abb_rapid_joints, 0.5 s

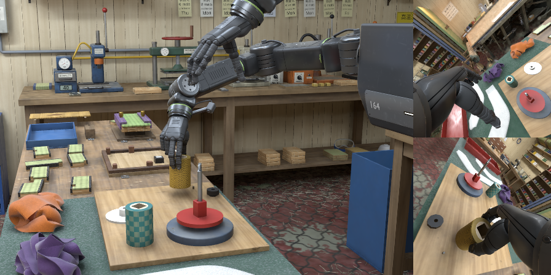R joints 78 72 -92 91 115 -50 -53, 508 -340 99, 0 0 -100, 52 85 0, 49, tips 13 7 105, 20 69 105, 5 68 105, -8 34 52, -17 34 47. L joints 132 15 -113 98 92 -68 81, 522 -15 351, 0 0 -100, -100 0 0, 81, tips 13 10 103, 18 -89 104, 3 -90 105, -11 -90 102, -24 -88 86. Torso joints 718. Base. Camera 852 909 459, -31 -92 -22, -95 32 0
T_ROB_R: MoveAbsJ [77.6,71.9,-92.1,90.8,115.5,-49.9,-53.4], vmax, fine, tool0;
T_ROB_R: g_MoveTo 49.0;
T_ROB_R: Set_thumb [12.5,7.2,104.8];
T_ROB_R: Set_index [19.6,69.2,105.3];
T_ROB_R: Set_middle [5.1,68.5,104.9];
T_ROB_R: Set_ring [-8.3,33.6,52.3];
T_ROB_R: Set_little [-17.5,33.6,47.0];
T_ROB_L: MoveAbsJ [132.4,14.8,-112.8,97.8,92.5,-68.2,81.4], vmax, fine, tool0;
T_ROB_L: g_MoveTo 80.6;
T_ROB_L: Set_thumb [12.7,10.3,103.3];
T_ROB_L: Set_index [17.7,-89.0,104.2];
T_ROB_L: Set_middle [3.3,-89.5,105.2];
T_ROB_L: Set_ring [-10.5,-90.1,102.1];
T_ROB_L: Set_little [-23.7,-87.9,85.7];
Set_torso [717.8];
Set_base [0.0,0.0,0.0];

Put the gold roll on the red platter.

T_ROB_R: MoveAbsJ [90.0,65.7,-93.1,105.2,97.8,-51.1,-14.9], vmax, fine, tool0;
T_ROB_R: g_MoveTo 34.2;
T_ROB_R: Set_thumb [13.6,28.9,101.7];
T_ROB_R: Set_index [18.6,58.4,104.3];
T_ROB_R: Set_middle [5.1,57.7,102.8];
T_ROB_R: Set_ring [-8.3,33.6,49.4];
T_ROB_R: Set_little [-17.7,33.6,43.7];
T_ROB_L: MoveAbsJ [132.3,14.8,-112.8,97.9,92.3,-68.1,81.6], vmax, fine, tool0;
Set_torso [719.2];
Set_base [0.1,0.0,0.0];
